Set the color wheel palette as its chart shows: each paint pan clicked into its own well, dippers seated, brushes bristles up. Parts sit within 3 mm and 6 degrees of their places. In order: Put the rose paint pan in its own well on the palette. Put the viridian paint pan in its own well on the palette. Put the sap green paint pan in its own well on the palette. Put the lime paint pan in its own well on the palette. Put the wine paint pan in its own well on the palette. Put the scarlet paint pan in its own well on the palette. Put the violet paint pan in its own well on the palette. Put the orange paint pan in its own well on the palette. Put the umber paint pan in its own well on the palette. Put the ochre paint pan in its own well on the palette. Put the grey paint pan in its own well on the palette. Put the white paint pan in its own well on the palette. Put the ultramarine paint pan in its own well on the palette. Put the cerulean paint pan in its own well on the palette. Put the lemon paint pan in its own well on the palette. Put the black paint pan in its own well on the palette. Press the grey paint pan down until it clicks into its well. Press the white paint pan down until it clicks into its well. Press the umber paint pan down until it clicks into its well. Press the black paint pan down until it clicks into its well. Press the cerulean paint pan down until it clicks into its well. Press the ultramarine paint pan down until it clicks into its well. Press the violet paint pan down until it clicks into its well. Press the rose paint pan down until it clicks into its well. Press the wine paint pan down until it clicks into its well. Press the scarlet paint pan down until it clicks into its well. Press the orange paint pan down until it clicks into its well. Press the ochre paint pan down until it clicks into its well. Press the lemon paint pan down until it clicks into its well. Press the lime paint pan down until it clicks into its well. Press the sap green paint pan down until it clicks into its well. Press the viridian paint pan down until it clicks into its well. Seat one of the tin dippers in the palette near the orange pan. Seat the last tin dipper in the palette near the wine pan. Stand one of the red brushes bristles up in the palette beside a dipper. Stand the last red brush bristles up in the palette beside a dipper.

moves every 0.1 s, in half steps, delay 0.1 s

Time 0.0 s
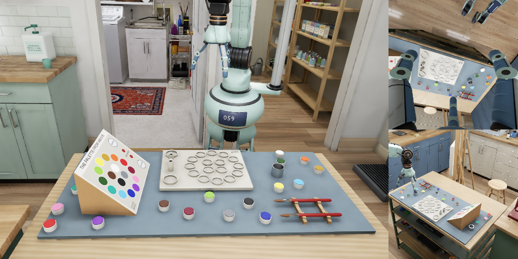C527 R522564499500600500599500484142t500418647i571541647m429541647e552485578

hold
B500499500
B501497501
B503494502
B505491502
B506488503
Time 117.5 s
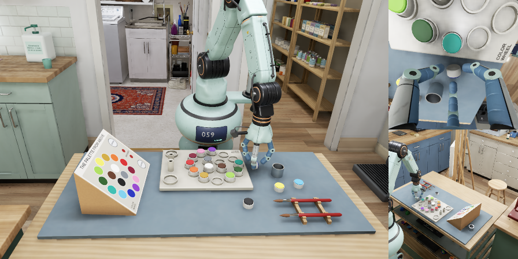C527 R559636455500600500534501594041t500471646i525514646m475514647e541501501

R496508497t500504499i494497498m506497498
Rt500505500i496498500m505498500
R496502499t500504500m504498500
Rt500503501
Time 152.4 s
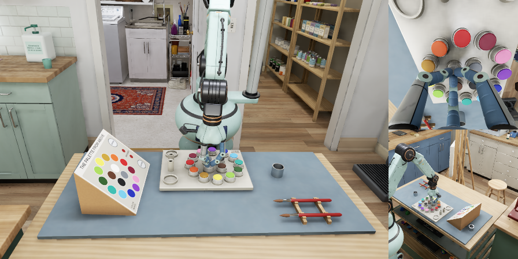C527 R518631444500600499557501582003t500491646i509505645m492505646e522501500

R500532502t500498501
R500512502t500497502i502500502m498500502
R506494501t500501500i498498499m502498499
R538486503t500507497i492495495m508495495
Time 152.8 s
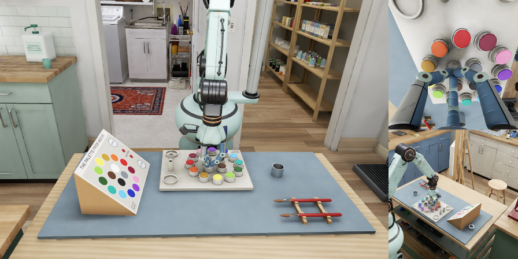C527 R518631445500600499557501582003t500490646i509505646m492505646e522501500

R566486505t500499501i501501501m499501501
R556498504t500497501
R530512500t500497501
R510528499
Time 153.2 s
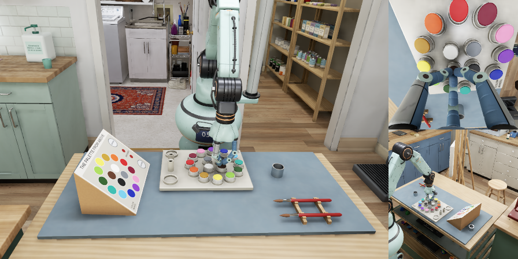C527 R529630445499600500557501582004t500490647i509505646m492505646e526500501

R502538500m499500500
R500536502
R498530502m497501502
R498512502t500504499i498499500m502499500
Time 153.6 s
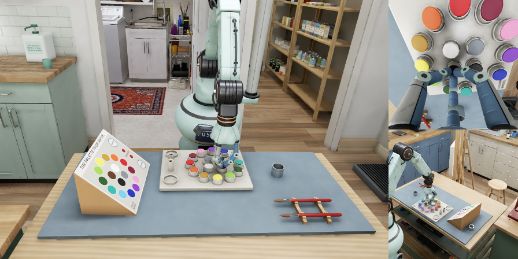C527 R529631445500600499557501582004t500488646i508504645m492505645e527501499

R499492508t500509496i492496496m508495496
R497486538t500513493i487493492m513492492
R496486568t500499500i503502502m497502502
R496498558
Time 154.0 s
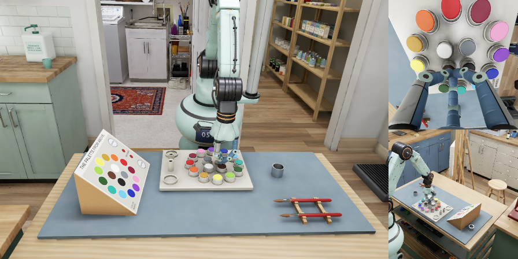C527 R529630451500600500557500582000t500492645i506503644m494503644e527499503

R498510530
R499528508t500499501
R500540502
R500536502
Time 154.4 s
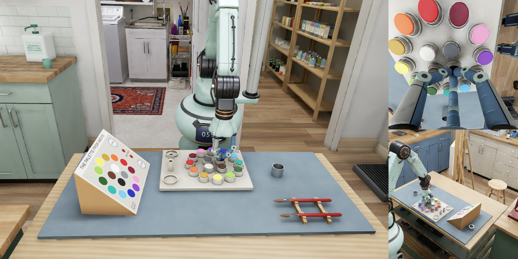C527 R529631456500600499557501582003t500488646i508504645m493505645e526496506

R500530502t500504499i498499500m502498500
R502510502t500508496i492496496m507495496
R507492505t500513493i486492492m513492492
R542484520
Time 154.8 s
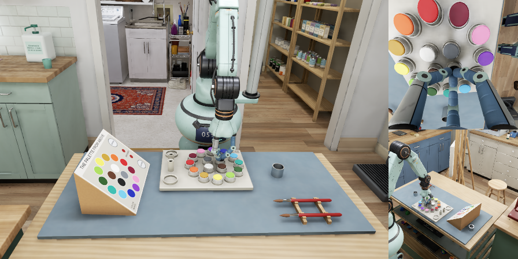C527 R529631456500600499557501582001t500488646i506503644m494502644e526497506

R576486535t500498501i504504503m496504503
R562498529
R534512515
R510528503m498501501
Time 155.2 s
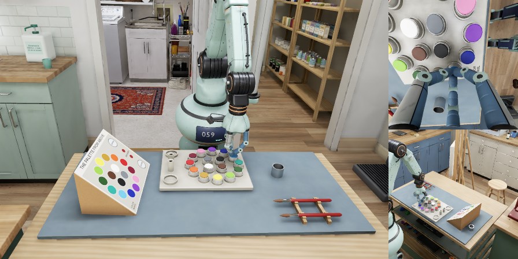C527 R540629462499600499557501582003t500490646i508504645m492504646e531494510

R502538500
R500536500
R500532500t500502500i497498499m503497499
R500512500t500507497i491494495m509494495
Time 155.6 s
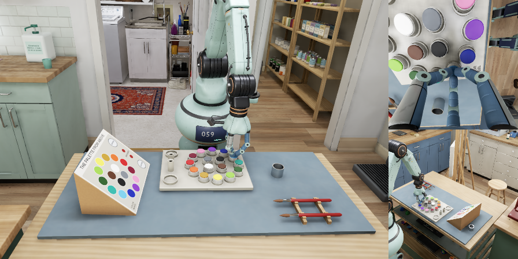C527 R541631463500600499557501582005t500489645i510506645m491506645e532495508

R495492503t500512494i485491491m515491491
R474486527t500510495m512493492
R453486546i489494493
R458498536i489494493
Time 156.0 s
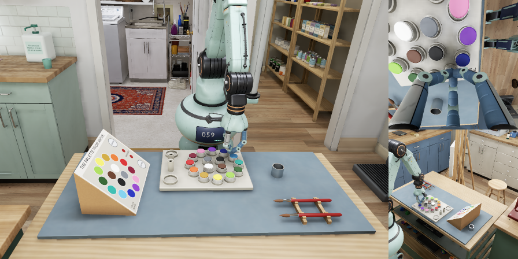C527 R537630466500600500557500582000t500493644i506503644m494503644e530494511

R477510517t500498501i501501501m499501501
R493528505t500503499i495498498m505497498
R500538500t500508496i489494494m511494494
R500532502t500497502i502502502m498501502
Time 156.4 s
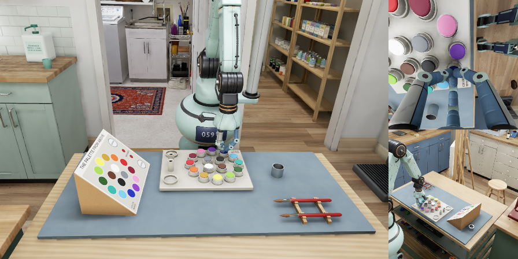C527 R533632470500600499557501582000t500492644i507504644m494504644e528493512

R502528502t500501500i497498499m503497499
R502508502t500505498i491495495m509494495
R502490502t500508496i489493493m511493493
R502488502
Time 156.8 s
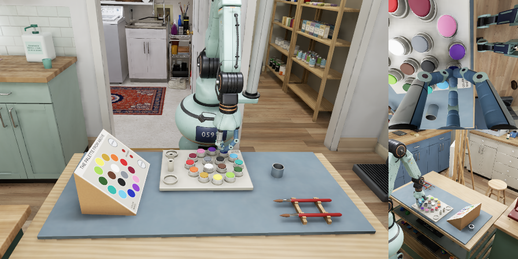C527 R533631470500600499557501582000t500492644i506503644m494503644e528493512

R500490500i488494493
hold
R500500498
Rm512494493
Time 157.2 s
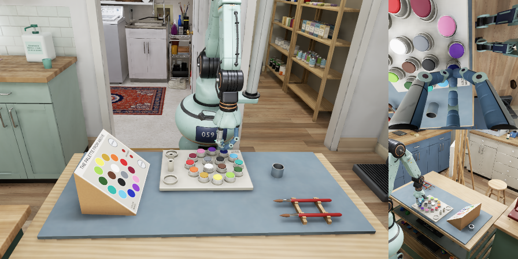C527 R533630470500600500557500582000t500492644i506503644m494503644e528492514

hold
R481498505t500497503i504503503m496503503
R446494510
R437496513t500497502
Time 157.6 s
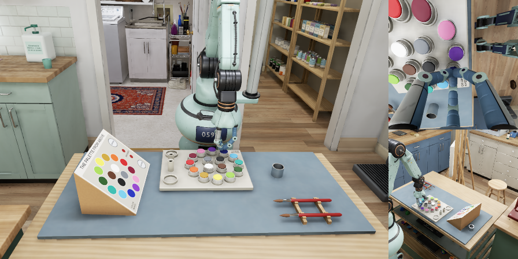C527 R530629471500600500557500582001t500491646i507504645m493504645e527492514

R458506510
R483520504
R496536499
R500536500
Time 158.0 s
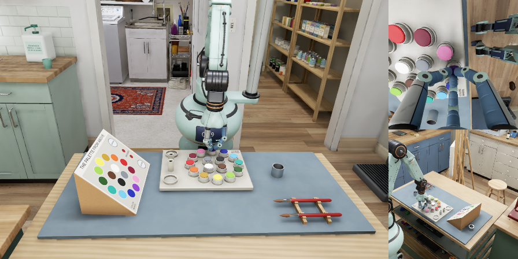C527 R522631472500600500557500582005t500489647i509505646m491505646e524492514

R500536500
R502522502t500501500i501500501m499500501
R502500502t500504498i497497498m504497498
R482488497
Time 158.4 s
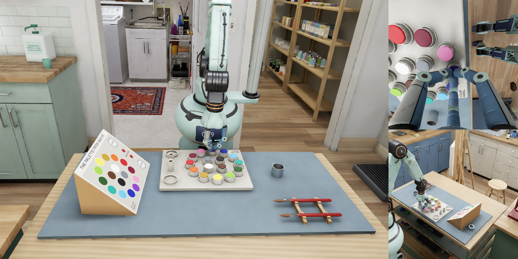C527 R522631472500600499557501582003t500489646i507505645m493505645e524492514

R450484485i496498498
R440490481t500498501i502502502m497501502
R460504486t500497502
R483520493
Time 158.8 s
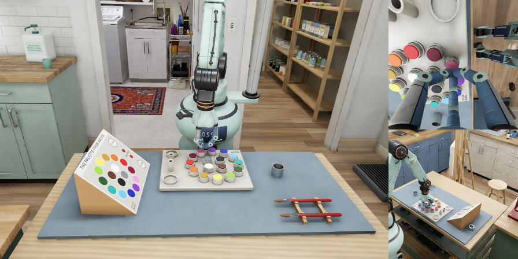C527 R513629469500600500557500582002t500491645i508504645m492504645e521492514

R496536499t500499501
R500536502m499501501
R500534502i503501502
R500520502t500503499i499499500m501499500
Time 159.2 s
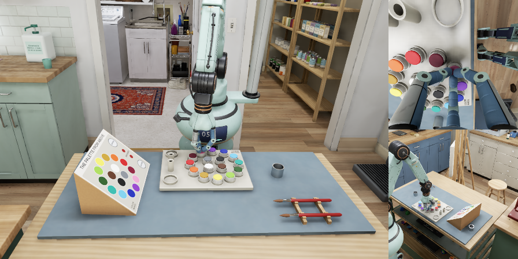C527 R512632468500600499557501582003t500489646i507505644m492505644e519493511

R502498502t500508496i493495496m507496496
R488486488t500513493i488492492m513492492
R465484463t500511494i489494493m511494493
R458492454
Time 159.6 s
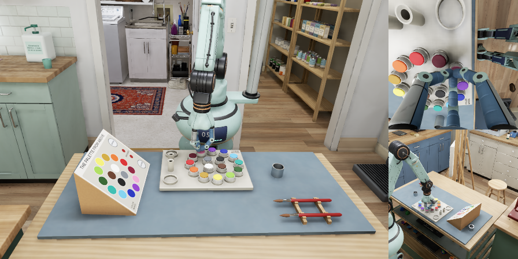C527 R509630466500600500557500582000t500493645i506503643m494503643e519493512

R472504468t500509496i489494494m511494494
R488518486t500509495
R496534497500500500500
R500534500t500496502i504502503m496502503
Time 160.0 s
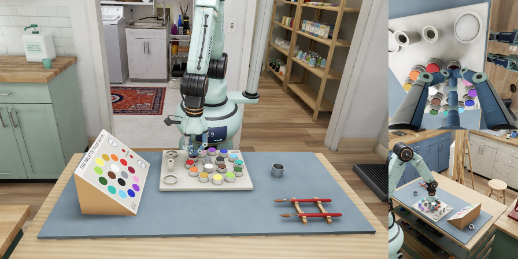C527 R504631460500600500557500582000t500493644i506503644m494503644e516496507

R502530502t500494503i504502503m496502503
R502518502t500497502i500499501m500500501
R502498502t500503499i494496497m506496497
R497486481t500508496i488493493m512493493
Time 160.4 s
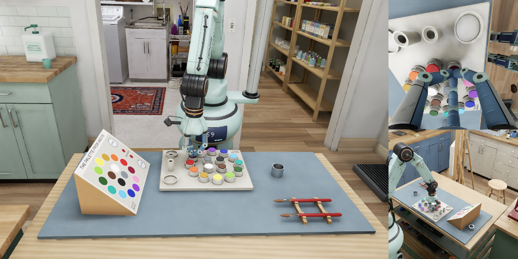C527 R504632460500600500557500582000t500493644i506504644m494504644e516496507

R488482446
R486492439t500497502i504502503m496502503
R492506460
R497520481
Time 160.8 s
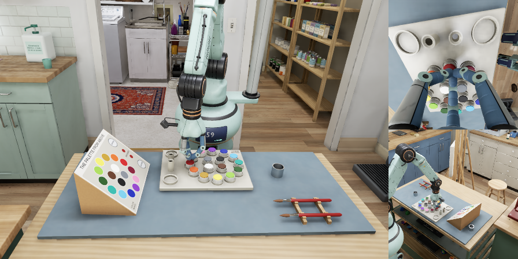C527 R502629452500600500557500582000t500492645i506503644m494503644e515498504

R499534494
R500536500
R502536500t500498501i501500501m499500501
R502524500
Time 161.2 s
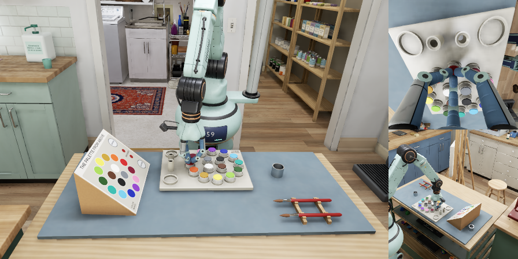C527 R502631449500600499557501582004t500490646i509505645m491505646e515500501

R502502500t500499501i500500501m499500501
R507488481t500504498i494497497m506496497
R518486448t500510495i488493492m512493492
R520492442t500499501i501501501m499501501
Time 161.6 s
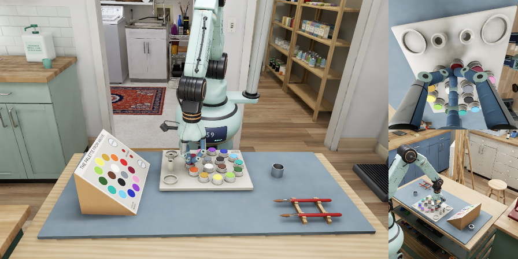C527 R503630446500600500557500582000t500492645i507504645m493504645e515500501

R514504462
R505508482m497502502
hold
Rt500499500
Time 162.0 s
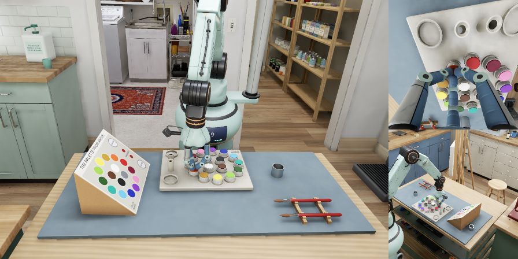C527 R505630439500600500557500582004t500490647i509505646m491505646e516504497

hold
hold
R500520500
R500538500
R500536500
